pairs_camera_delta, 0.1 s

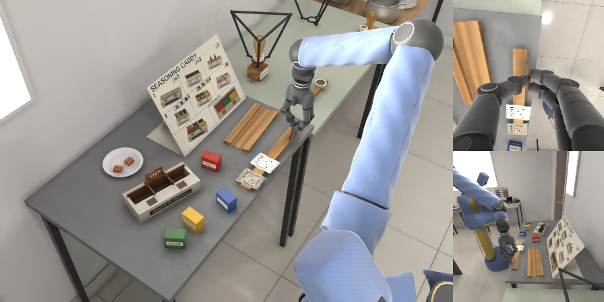R 259 -104 1811, -1 69 72, 83 40 -38, 0, tips 0 -11 177, 15 11 178, -15 11 178. Base. Camera 1333, 0 -69 -72

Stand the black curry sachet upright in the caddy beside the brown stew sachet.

position x=-24 y=-12 z=-28 rotation rx=-0.1 ry=+0.5 rz=+0.5 thumb thumb_x=+0 thumb_y=+10 thumb_z=-4 index index_x=+0 index_y=-8 index_z=-3 middle middle_x=+0 middle_y=-7 middle_z=-3 | base forward=+0 left=+0 turn_left=+0.0
